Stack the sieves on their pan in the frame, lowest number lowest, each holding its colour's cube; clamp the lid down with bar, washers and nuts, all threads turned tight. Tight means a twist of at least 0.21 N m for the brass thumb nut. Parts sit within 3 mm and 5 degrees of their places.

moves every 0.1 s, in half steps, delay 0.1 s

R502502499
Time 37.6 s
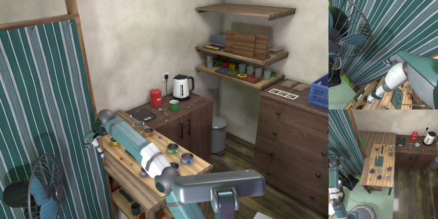C528 R410689509501600501423500563096t515488623i521606624m504606625e495678442

R502502499
R500496500e497494502
R500486500e497484502
R502478499e498476501
R502470499e498468501
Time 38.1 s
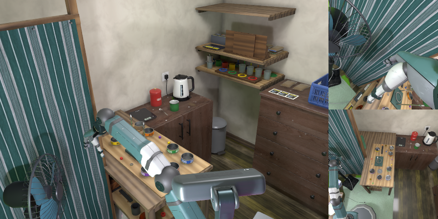C528 R410687509501600501423500564096t515488623i521606624m504606625e495677442

R502462499e497462502
R500456500e493462505
R500450500e490466510
R500452500e491464508
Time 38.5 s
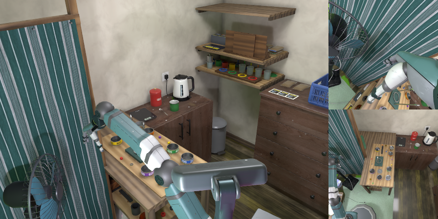C528 R410679509501600501423500564096t515488623i521606624m504606625e495669443

R502454499e495462503
R502458499e497460502
R502460499e497458502
R500462500e497460502
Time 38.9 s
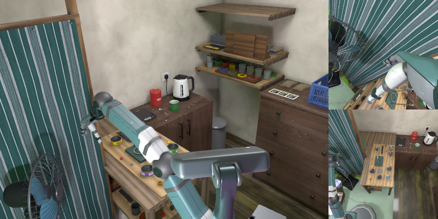C528 R410668509501600501423500564096t515488623i521606624m504606625e494661443

R502462499e498458501
R502460499e497460502
R502460499e497460502
R500462500e498460501
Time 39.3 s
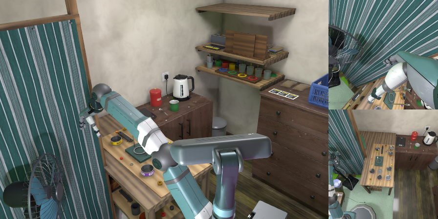C528 R410659509501600501423500564096t515488623i521606624m504606625e494651443

R500460500e497460502
R502460499e498458501
R502462499e500458500
R502460499e497460502
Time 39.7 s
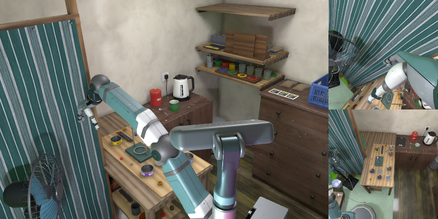C528 R410650509501600501423500564096t515488623i521606624m504606625e494642443

R502460499e497460502
R502460499e495462503
R502460499e497462502
R500462500e498460501
